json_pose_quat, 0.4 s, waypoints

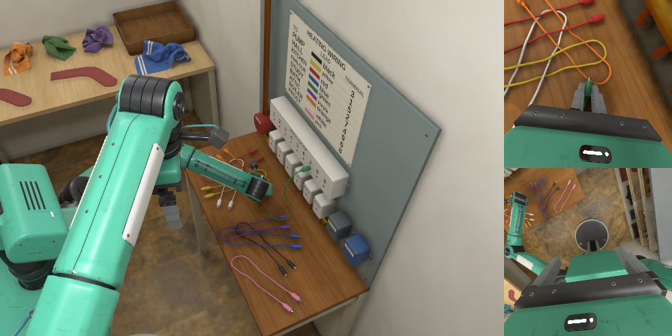R 348 5 1533, 0 0 -100, 0 -100 0, 110. L 599 565 816, 13 60 -79, 98 -21 0, 14. Base. Camera 417 -467 2110, 10 66 -74, 99 -16 -1
{"right": {"position": [0.348, 0.005, 1.533], "rotation": [0.000, 1.000, 0.000, -0.001], "gripper": 0.110}, "left": {"position": [0.599, 0.565, 0.816], "rotation": [0.205, -0.735, -0.594, -0.254], "gripper": 0.014}, "base": [0.000, 0.000, 0.000]}

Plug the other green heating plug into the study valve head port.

{"left": {"position": [0.566, 0.529, 0.928], "rotation": [0.168, -0.810, -0.489, -0.278], "gripper": 0.000}}
